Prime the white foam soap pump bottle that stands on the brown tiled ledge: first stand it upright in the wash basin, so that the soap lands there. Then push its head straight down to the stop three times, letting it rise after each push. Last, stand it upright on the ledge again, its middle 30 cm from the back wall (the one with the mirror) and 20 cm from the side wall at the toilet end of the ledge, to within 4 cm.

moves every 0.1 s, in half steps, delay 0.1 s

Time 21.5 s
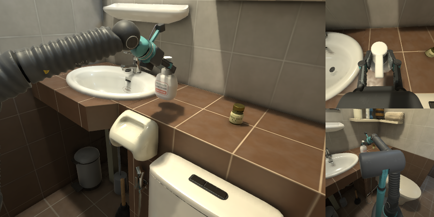C526 R511548434554553565577500436040e400551351

R586504423500520500500
R586504425500520500500
R586504423500520498500
R584504423500522498500
R584502423500522500500
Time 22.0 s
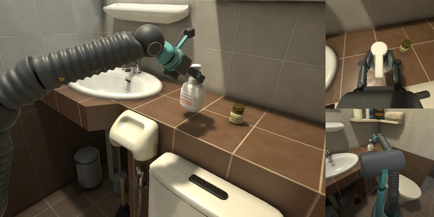C526 R534549413565553554564500423040e410553351

R584502425500520500500
R586504425500520498500
R584504423500520498500
R584504423500520500500
R584502423500520500500
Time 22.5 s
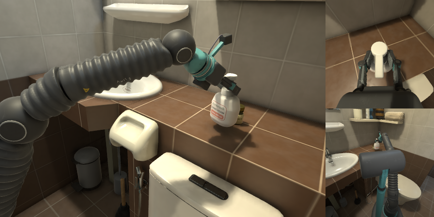C526 R557550393574553541548500412040e426558350

R584504425500520498500
R581506428502518498500
R577512432502518498500
R564522443500514498500
R547530458500510500500
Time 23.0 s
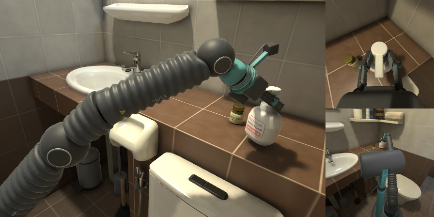C526 R578553373580553528533500406040e449572348

R524526476
R509522491
R498508500
hold
hold
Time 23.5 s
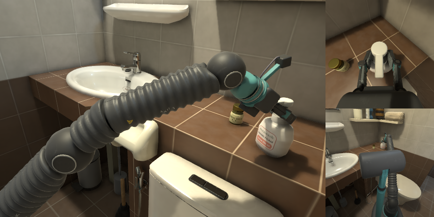C526 R583557369581552526530500405041e452575346

R500508500500500502500
hold
hold
R502506500500500502527
hold
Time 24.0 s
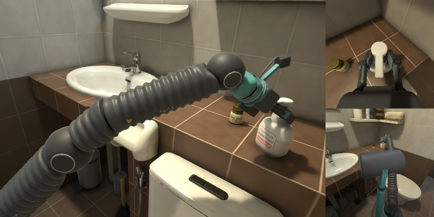C526 R583557369581552526530500405040e452574346

hold
R500502500500500502540
R488492497500500502540
R473482492500500500538
R457472487
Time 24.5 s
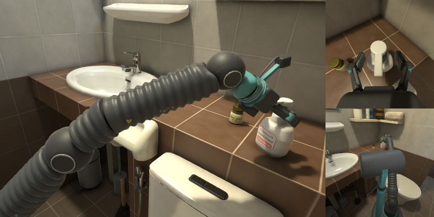C526 R581557368581553526530500405086e452574346

R444466482
R430460477
R424458476
R428462478
R438472481
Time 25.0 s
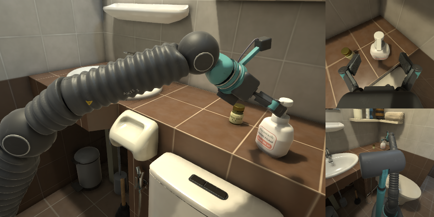C526 R564547363581552526530500405096e433561343

R455480485
R469484490
R486494495
hold
hold
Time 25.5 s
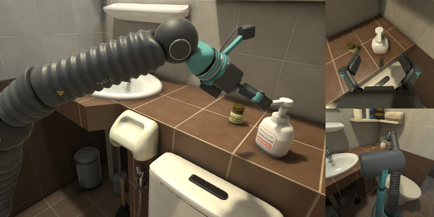C526 R555543360581553526530500405096e422556342

hold
hold
hold
hold
hold
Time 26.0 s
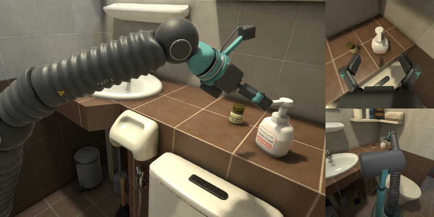C526 R555543360581553526530500405096e422556342

hold
hold
hold
hold
hold
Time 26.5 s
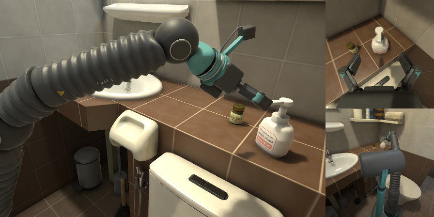C526 R555543360581553526530500405096e422556342

hold
hold
hold
hold
hold
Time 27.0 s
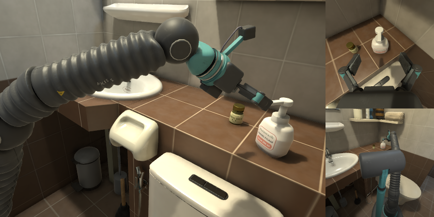C526 R555543360581553526530500405096e422556342

done
